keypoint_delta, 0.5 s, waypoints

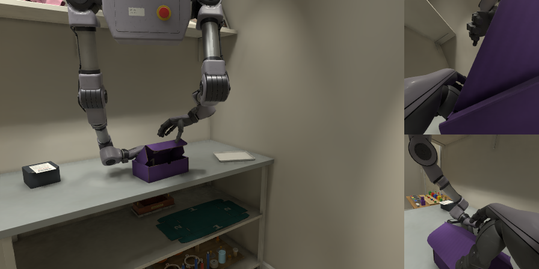R -157 272 1222, -44 83 -35, -85 -24 47, 81, tips 15 -1 124, 25 94 125, 5 96 125, -15 96 122, -39 97 106. L -253 417 1318, 64 68 35, -45 70 -55, 35, tips 15 -12 125, 24 -81 126, 5 -44 74, -11 -40 66, -27 -37 60. Base. Camera 461, 0 21 98, 100 0 0

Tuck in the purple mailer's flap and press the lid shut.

R490513512498498499505502496t500500500i500500500m500498500r500499500l501496501 L500500500498503498502497503i500500500m500500500r500500499l500500500 B500500500
